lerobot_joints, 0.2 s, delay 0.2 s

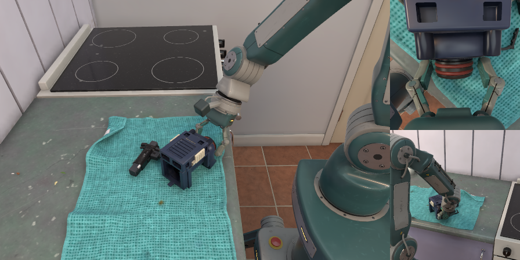R joints 23 1 142 54 35 59, 367 -43 32, 39 34 -86, 79 -61 11, 56. Camera 358 453 507, 5 -76 -65, -100 -5 -3
{"j1.pos": 22.6, "j2.pos": 0.9, "j3.pos": 141.7, "j4.pos": 53.8, "j5.pos": 35.2, "j6.pos": 58.9, "grip.pos": 79}

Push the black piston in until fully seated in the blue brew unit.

{"j1.pos": 28.1, "j2.pos": 1.7, "j3.pos": 140.4, "j4.pos": 50.6, "j5.pos": 42.0, "j6.pos": 59.3, "grip.pos": 79}
